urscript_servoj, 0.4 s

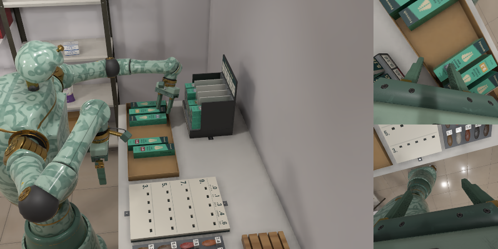R joints 137 69 -94 133 -105 132 -161, 301 -280 306, 0 0 -100, 0 -100 0, 110. L joints 78 44 -65 61 139 -130 -71, 533 342 89, -25 -27 -93, -71 70 -2, 54. Torso joints 333. Base. Camera 439 -1199 1140, 11 80 -60, 99 -13 1
servoj([2.3839, 1.2111, -1.6360, 2.3134, -1.8297, 2.3023, -2.8146]) # right
rq_move(0) # right
servoj([1.3646, 0.7696, -1.1357, 1.0695, 2.4256, -2.2670, -1.2455]) # left
rq_move(131) # left
set_torso([0.333])
set_base([0.000, 0.000, 0.0000])

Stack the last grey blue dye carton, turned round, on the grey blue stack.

servoj([1.3119, 0.7714, -1.0910, 1.1301, 2.3572, -2.4957, -1.7199]) # left
set_base([0.000, 0.000, 0.0003])
